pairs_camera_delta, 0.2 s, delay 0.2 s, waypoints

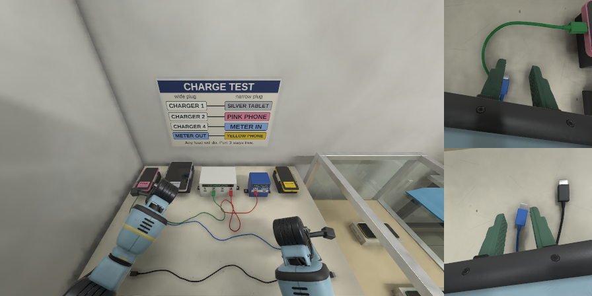R 303 348 532, 58 59 57, 19 58 -79, 34. L -327 268 660, -61 54 57, 22 -58 79, 34. Base. Camera 633, 0 -81 -59

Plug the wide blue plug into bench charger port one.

R: position x=+1 y=+4 z=+2 rotation rx=+0.0 ry=+2.8 rz=+2.1 | L: position x=-3 y=+8 z=+6 rotation rx=+0.0 ry=-0.4 rz=-0.3 | base forward=+0 left=+0 turn_left=+0.0
